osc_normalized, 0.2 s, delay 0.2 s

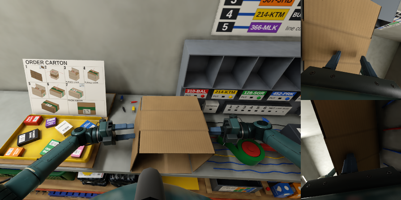R 467 -227 129, 12 97 -21, 1 -21 -98, 0. L 468 78 126, 12 -99 0, 0 0 100, 60. Base. Head 0 44. Camera 111 0 655, 72 0 -70, 0 -100 0

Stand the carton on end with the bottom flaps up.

[0.003, 0.090, 0.014, 0.000, 0.000, 0.000, 1.00, 0.000, 0.051, 0.008, 0.000, 0.000, 0.000, -0.09, 0.000, 0.000, 0.000, 0.000, 0.000]
